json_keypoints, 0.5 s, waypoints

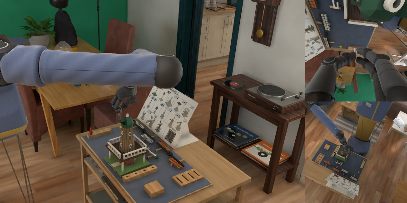R 678 -46 288, -2 44 -90, -100 -1 1, 0, tips 0 -11 176, 15 9 178, -15 9 177. Base. Camera -174 -1420 1126, 55 71 -44, 80 -60 4
{"arm": {"points": [680.3, -98.6, 395.7, 688.4, -46.0, 287.7, 668.4, -46.2, 287.9], "thumb": [0.0, -10.7, 175.8], "index": [15.2, 8.9, 177.9], "middle": [-15.2, 9.4, 177.5]}, "base": [0.0, 0.0, 0.000]}

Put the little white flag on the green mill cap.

{"arm": {"points": [660.3, -207.2, 487.4, 664.8, -156.3, 378.4, 644.8, -156.8, 379.1], "thumb": [0.0, 0.9, 169.8], "index": [15.2, -0.6, 173.5], "middle": [-15.2, 0.3, 173.3]}}
